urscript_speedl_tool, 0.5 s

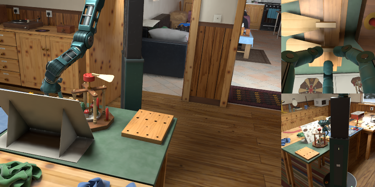R -428 648 1321, 0 100 0, 70 0 -72, 22, tips 0 -19 153, 17 10 153, -17 10 152. Base. Camera 1502, 2 38 92, 100 -5 0

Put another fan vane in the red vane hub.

speedl(in_tool([-0.001, -0.002, 0.042, 0.00, 0.00, 0.00]), a=5)
rq_move(216)
set_thumb([0.000, 0.000, 0.000])
set_index([0.000, 0.000, 0.000])
set_middle([0.000, 0.000, 0.000])
set_base([0.000, 0.000, 0.000])
